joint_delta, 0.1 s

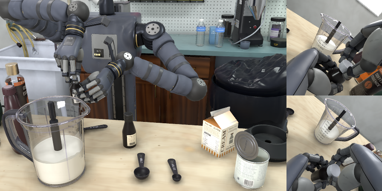R joints 118 12 -96 94 -99 84 -96, 534 41 178, -1 0 -100, 100 -3 -1, 22, tips 12 29 123, 24 65 124, 6 68 124, -10 43 55, -22 42 51. L joints 47 40 -49 132 15 -66 127, 539 42 134, 43 -83 -35, -89 -46 0, 28, tips 13 -20 124, 21 -62 126, 4 -63 126, -11 -63 121, -29 -57 109. Torso joints 643. Camera 1344 435 498, -89 -19 -41, -20 98 -2

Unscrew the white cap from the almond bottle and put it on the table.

R500502500499501498489485t508529488i498489497m500486494r500500500l501500500 L498506501501504513496485t501455480i499527487m501514494r500506498l500501500
